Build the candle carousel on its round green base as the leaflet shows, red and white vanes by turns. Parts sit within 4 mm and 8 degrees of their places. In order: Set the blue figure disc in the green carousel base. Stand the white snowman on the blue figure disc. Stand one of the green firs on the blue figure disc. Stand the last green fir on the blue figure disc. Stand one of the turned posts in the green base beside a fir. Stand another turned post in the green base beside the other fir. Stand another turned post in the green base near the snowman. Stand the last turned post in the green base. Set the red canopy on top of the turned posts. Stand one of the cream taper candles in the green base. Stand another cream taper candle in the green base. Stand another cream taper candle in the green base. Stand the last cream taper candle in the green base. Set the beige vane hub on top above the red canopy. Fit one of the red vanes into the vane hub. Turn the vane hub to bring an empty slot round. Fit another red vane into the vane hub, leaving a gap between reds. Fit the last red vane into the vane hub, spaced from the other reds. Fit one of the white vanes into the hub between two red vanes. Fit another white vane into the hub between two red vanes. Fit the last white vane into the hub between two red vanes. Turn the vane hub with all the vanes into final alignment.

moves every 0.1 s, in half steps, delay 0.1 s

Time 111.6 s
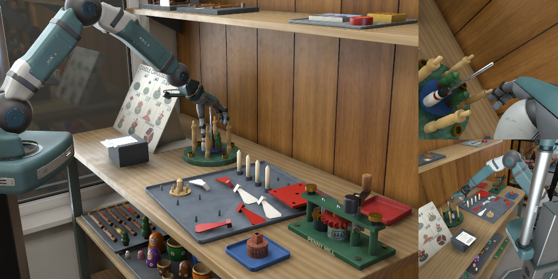C518 R501623664521598492567492574096t514478618i523619615m505615618e415519605

Ri498511492
Rt502495495i499503497
Rt501498498
Rt501499499
R498490499t500503502i500499501m500499500
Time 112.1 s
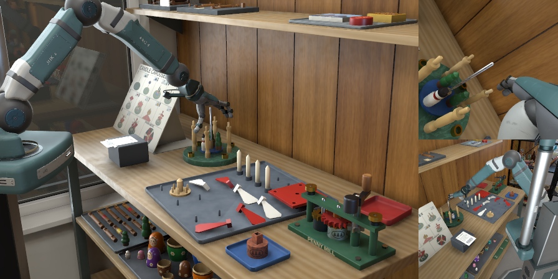C518 R501623664521598492567492574096t515464607i521630607m504630608e415519605

R498474499t500506504i500497502m500498501
R485454503501500503500t500504504i500495504m500495504
R461434507501500505500t500503503i500495504m500496504
R432434513504500509500t500501502m500496504
R406454519506502513500t500502502i500497503m500496504
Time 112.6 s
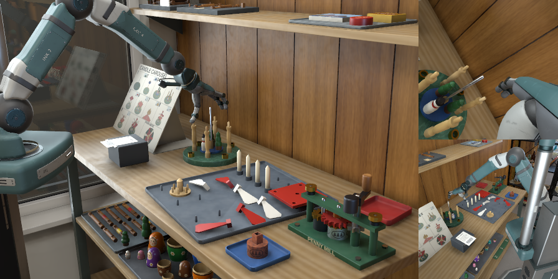C518 R493611666518598494567493574096t515469611i521624611m504626612e407513602

R387476522507500516500t500502502i500497503m500496504
R381492525505500515500t500503502
R381500525505498515500t500500499i500499500m500499500
R385506526504498516500t500503502i500497502m500498501
R406512522504498514500t500499499i500499500m500499500
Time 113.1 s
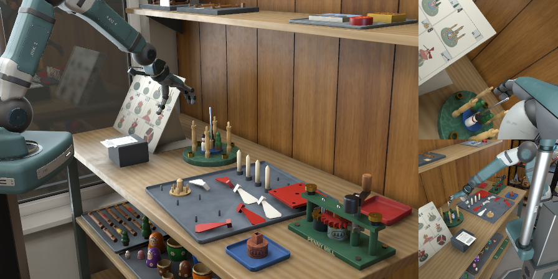C518 R463608671505600499568497574096t515471613i521621614m504621615e393505598

R435518515501498510500t500502501i500497502m500498501
R467518509t500505502i500495502m500497501
R487510506501500503500t500507504i500495503m500497501
Ri500496502
R497500501t500496498i500505498m500503499
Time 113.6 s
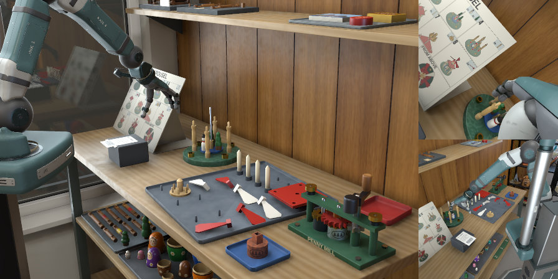C518 R455611674501600500567500574096t515478617i521615617m504618617e391504598

hold
hold
hold
B500500495
B500500485
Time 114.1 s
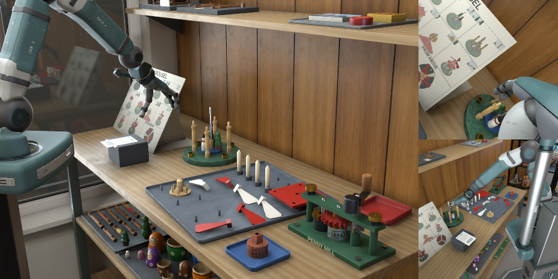C518 R455611673500600500567500574096t516473614i521621615m504621616e391504598

B500500472
R502500497 B500500460
B500500450
R501500498 B500500441
B500500433
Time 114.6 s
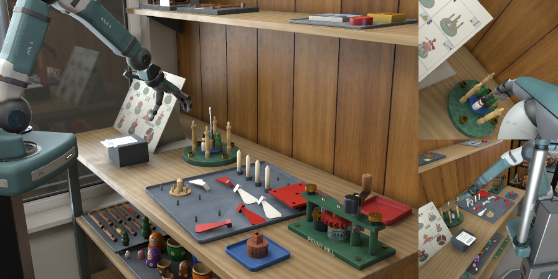C518 R468611657501600500578500563096t516473614i521621615m504621616e393504592

R501500498 B500500426
R501500498 B500500422
B500500420
B500500419
B500500419
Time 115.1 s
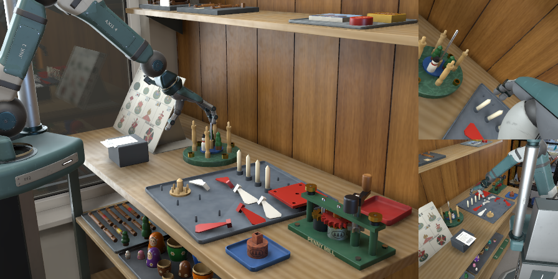C518 R486611621500600500592500539096t516473614i521621615m504621616e396504580

B500500420
B500500424
B500500430
B500500438
B500500447
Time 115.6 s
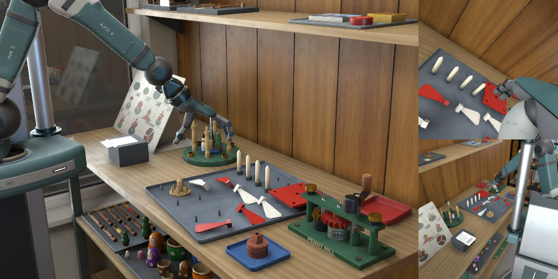C518 R493611585500600500599500513096t516473614i521621615m504621616e396504569

R500500500 B500500456
B500500466
B500500477
R500500500 B500500489
R499500502
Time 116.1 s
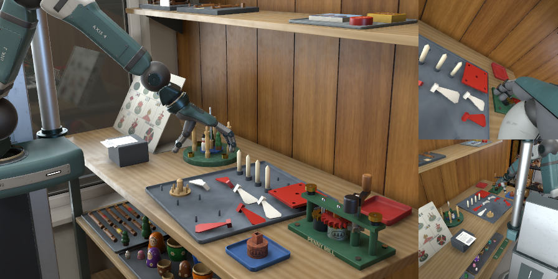C518 R493611569500600500600500502096t516473614i521621615m504621616e395504564

hold
hold
hold
B502500500
B509500500
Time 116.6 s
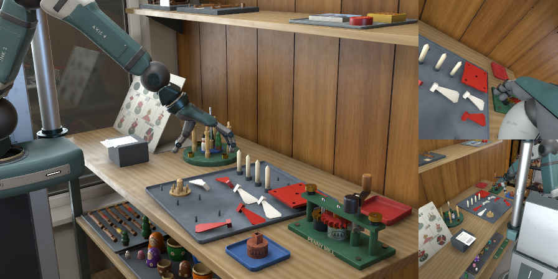C518 R493611570500600500600500502096t516473614i521621615m504621616e395504564

B520500500
B532500500
B544500499
B553500499
B560500500
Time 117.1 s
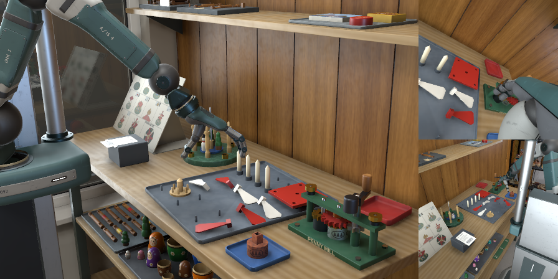C518 R503611554500600499600500502096t516473614i521621615m504621616e405504549

B565500500
B568500500
B568500500
B567500500
B563500500
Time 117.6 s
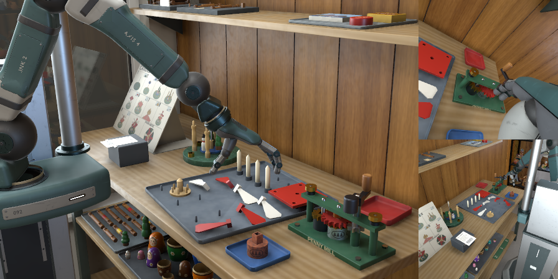C518 R522611525500600500600500502096t516473614i521621615m504621616e423504520

B556500500
B547500500
B537500500
B525500500
B513500500
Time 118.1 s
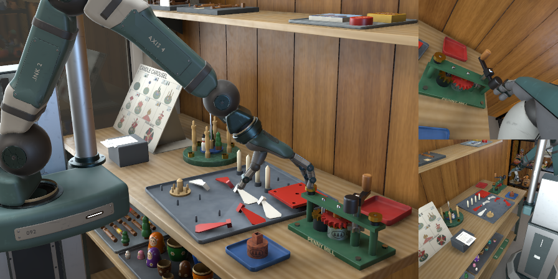C518 R534612506500600500600500502096t516473614i521621615m504621616e436504501

hold
hold
hold
hold
hold
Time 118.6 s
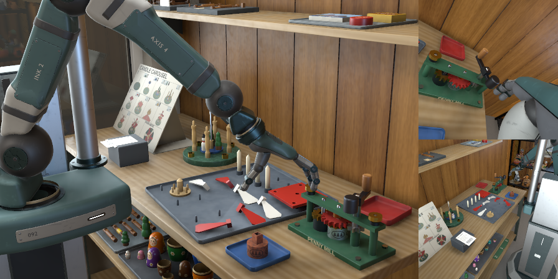C518 R534611505500600500600500502096t516473614i521621615m504621616e436504500

hold
R502490506500498500500
R505484517500496500500
R513494546500490500500
R524514574500484500500
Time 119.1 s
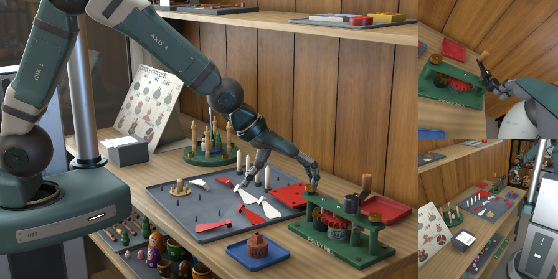C518 R535610509500600499600500506096t516473614i521621615m504621616e436505501

R530532597500482500500
R534538609502480499500
R533542613502480499500
R533542615500480500500
R533544615500480500500
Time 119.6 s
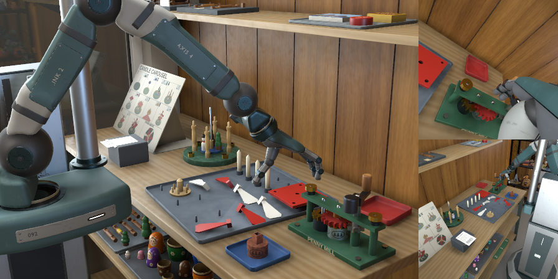C518 R544619536499600499597501523096t516473614i521621615m504621616e449512510

R532544616501482498500
R532542616501482498500
R533542615501484498500
R533542613502484499500
R532544611502486499500
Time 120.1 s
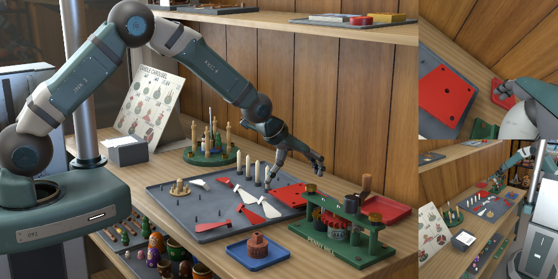C518 R553631565500600499592501538096t516473614i521621615m504621616e461526523

R531544606501486498500
R525546595501488498500
R516540562
R506534529502496499500
R500520508
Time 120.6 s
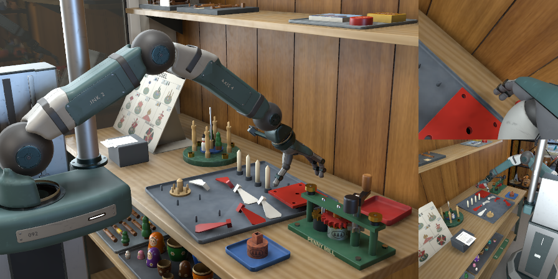C518 R558642584500600500589500546096t516473614i521621615m504621616e468541533

hold
R500500500500500500500
hold
hold
R500510500
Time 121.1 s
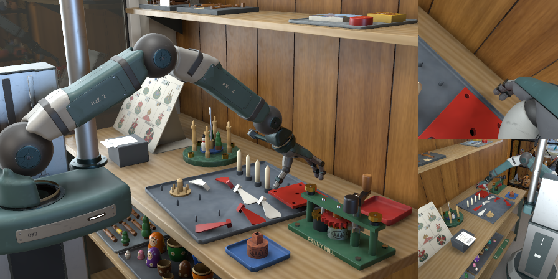C518 R559642584500600500589500546096t516473614i521621615m504621616e469542533

R500522500
R501534502
R502540501
R500538500
R500528500
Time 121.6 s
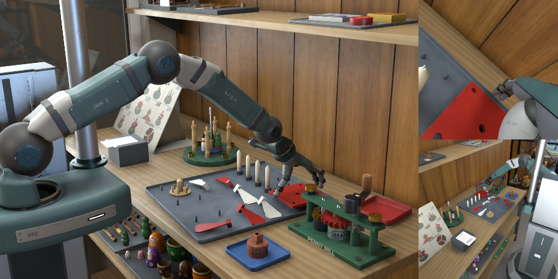C518 R559651584500600500589500546096t516473614i521621615m504621616e471547535

R500514500
hold
hold
Rt500503502i500494504m500495504
Rt500505504
Rt500505503i500494504m500495504
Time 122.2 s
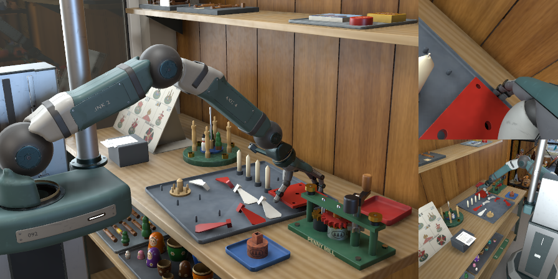C518 R559653584500600500589500546096t515475616i521617617m504618619e471548535

Ri500495503m500494503
Rt500502501i500495503m500494503
Rt500497498i501500500m500495503
Rm500496503
Ri500501499m500495503
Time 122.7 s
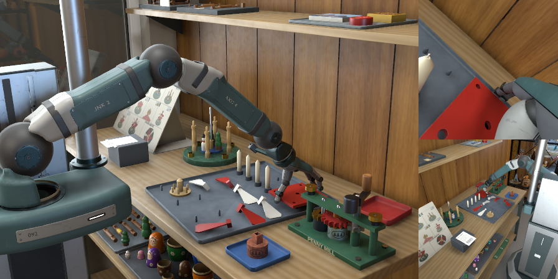C518 R559652584500600500589500546096t516475616i521614619m504611623e471548535

Rm500495502
Rm500494501
Rt500502501i500499501m500499500
Rt499506503i500496502m500499500
Rt500510504i500494502m500498500
Ri500494502m500496501
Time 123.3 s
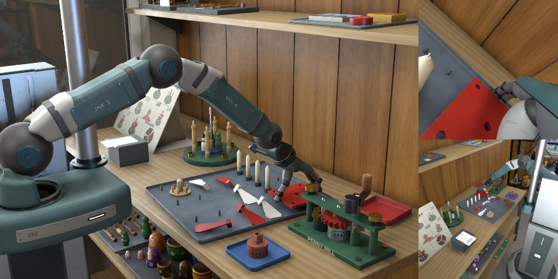C518 R559653584500600500589500546096t516477617i521613620m504608624e471548535

Rt500507503i500494503m500493502
Rt499505502m500491502
Ri500493503
Rt498505501m500492501
hold
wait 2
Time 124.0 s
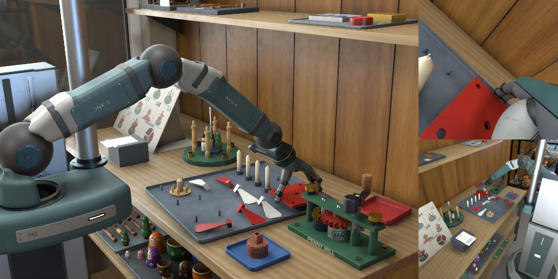C518 R559652584500600500589500546096t516479618i521612621m504608625e471548535

R499484498
R493466496
R466456483
R433458470
R406464455t498504501
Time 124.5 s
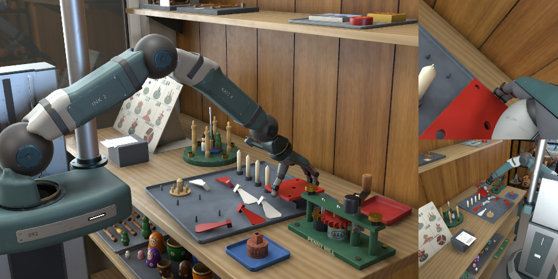C518 R552645581500600500589500546096t516479618i521612621m504608625e467538533

R391470442
R392474429501502502500
R399472417501506502500
R414470404499510502500
R429468392499514502500
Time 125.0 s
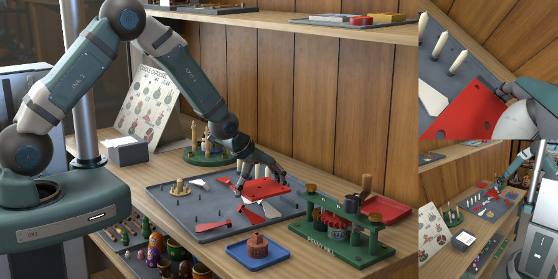C518 R526638562501600501591499542096t516479618i521612621m504608625e451517522

R449468382499520502500
R465468373499524502500
R479468369499526502500
R484468367498528501500
R488468366498530501500
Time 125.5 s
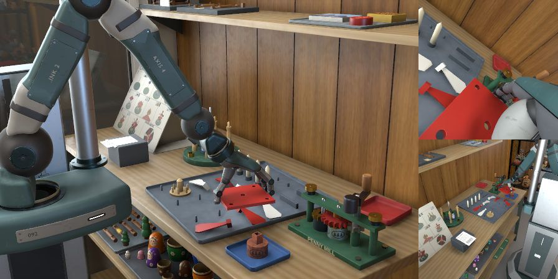C518 R517629531500600501597500523096t515479618i521612621m504608625e438506508

R489468364498532501500
R491468361498534501500
R491468361498534501500
R489468362498534501500
R488468360498534501500
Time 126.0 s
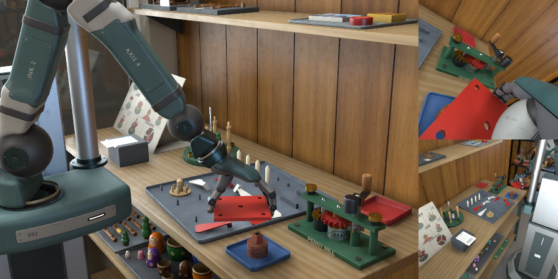C518 R514621498500600501600500494096t515479618i521612621m504608625e428501498

R488468360498534501500
R488468360498534501500
R486468360498534501500t499503501i499493502m501492501
R486466360498534501500
R485468363498532501500
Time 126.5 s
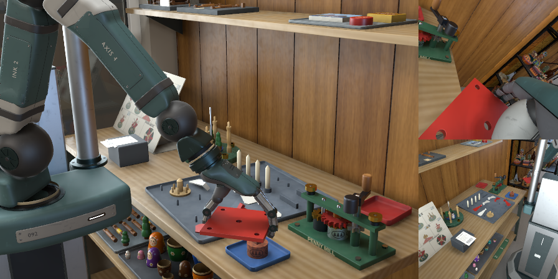C518 R511613465500600501594500465096t516479618i521611621m505607625e422500492

R485474371498528501500
R489492403498520501500
R492506438500512500500
R497508468500506500500
R497502484
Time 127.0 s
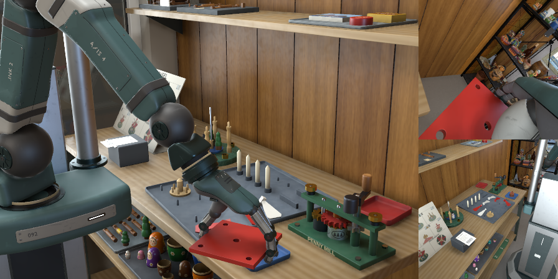C518 R509611445500600501587501451096t516479618i521611621m505607625e424501487

hold
hold
R499500498500500500500
hold
hold
R499500498
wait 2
